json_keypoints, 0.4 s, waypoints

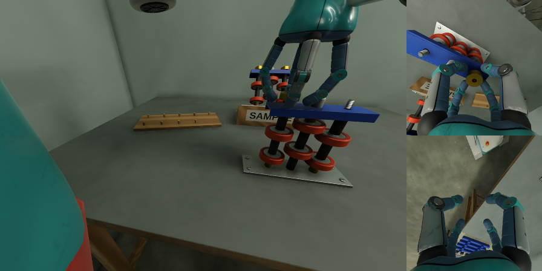R 356 -285 218, 0 0 -100, 94 33 0, 57, tips 0 -35 123, 35 0 123, 0 35 123, -35 0 123. L 406 116 159, -1 1 -100, -96 -30 1, 36, tips 0 25 123, 25 0 123, 0 -25 124, -25 0 123. Base. Head 44 30. Camera 142 63 215, 62 60 -50, 69 -72 0
{"right": {"points": [356.0, -284.4, 338.1, 319.3, -297.5, 218.2, 391.9, -272.0, 218.0], "thumb": [0.0, -35.0, 122.7], "index": [35.4, 0.0, 122.8], "middle": [0.0, 35.3, 122.8], "ring": [-35.2, 0.0, 122.8]}, "left": {"points": [407.3, 115.8, 279.2, 379.7, 108.2, 159.3, 433.2, 124.7, 159.1], "thumb": [0.0, 24.9, 123.4], "index": [24.8, 0.0, 123.2], "middle": [0.0, -24.6, 123.7], "ring": [-25.3, 0.0, 123.4]}, "base": [0.0, 0.0, 0.000], "head": [0.767, 0.521]}

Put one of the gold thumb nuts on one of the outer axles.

{"right": {"points": [355.9, -284.6, 338.0, 319.2, -297.6, 218.2, 391.8, -272.1, 217.9], "thumb": [0.0, -35.1, 122.6], "index": [35.0, 0.0, 122.7], "middle": [0.0, 35.3, 122.7], "ring": [-35.3, 0.0, 122.7]}, "left": {"points": [407.1, 115.9, 279.8, 396.5, 89.9, 159.8, 416.9, 142.3, 159.8], "thumb": [0.0, 24.7, 123.5], "index": [24.7, 0.0, 123.2], "middle": [0.0, -24.4, 123.6], "ring": [-25.9, 0.0, 122.8]}}
